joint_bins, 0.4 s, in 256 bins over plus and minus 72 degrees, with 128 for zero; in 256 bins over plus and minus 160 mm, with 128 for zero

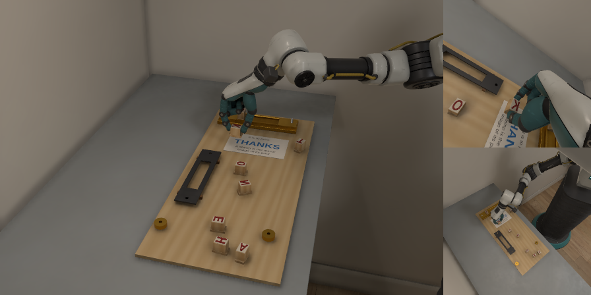R joints 6 50 94 32 -65 39, 475 -530 76, 5 8 -100, 86 -52 0, 10, tips 15 29 124, 16 63 125, 7 45 63, -10 43 56, -22 42 51. Torso joints 369. Base. Camera 785 439 654, -23 -81 -53, -96 27 1

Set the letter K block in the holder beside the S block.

133 123 122 101 103 175 0 128 128 128 128 128 128 128 128 128 128 128 128 128 128 128 128 128 128 128
